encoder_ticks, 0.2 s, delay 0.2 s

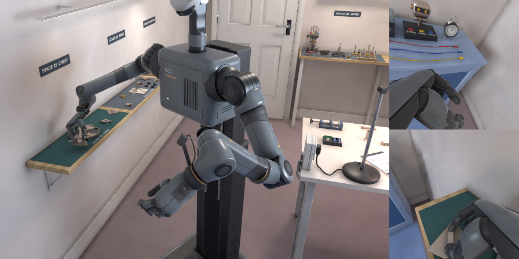R joints -45 59 24 86 121 -51 -23, 269 -583 52, 10 60 -79, 94 -33 -13, 9, tips 16 30 123, 25 66 125, 6 45 64, -14 43 57. L joints 2 38 18 125 69 -85 63, 517 284 306, 3 -82 -57, -90 -27 34, 8, tips 16 -29 123, 25 -63 125, 6 -44 75, -13 -40 67. Torso joints 754. Base. Camera 959 888 887, -63 -63 -46, -71 71 1
1536,2719,2325,3022,3423,1470,1785,9,16,30,123,25,66,125,6,45,64,-14,43,57,2073,2479,2250,3473,2833,1083,2761,8,16,-29,123,25,-63,125,6,-44,75,-13,-40,67,754,0,0,2048

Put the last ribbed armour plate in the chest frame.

1384,2697,2343,3178,3394,1700,1968,0,19,43,119,24,54,121,6,45,63,-13,43,57,2073,2479,2251,3473,2834,1083,2761,8,16,-30,123,25,-63,125,6,-44,75,-13,-40,67,754,0,0,2048
